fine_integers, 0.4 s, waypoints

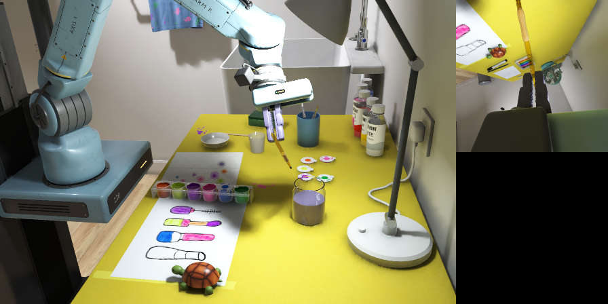R 583 -169 211, 16 -59 -79, 98 -1 21, 5. Camera 650 -877 510, -19 89 -42, 98 18 -6
58340,-16889,21080,18617,17103,-3899,492

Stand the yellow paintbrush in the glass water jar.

64888,-15687,21597,15372,18586,-6806,249
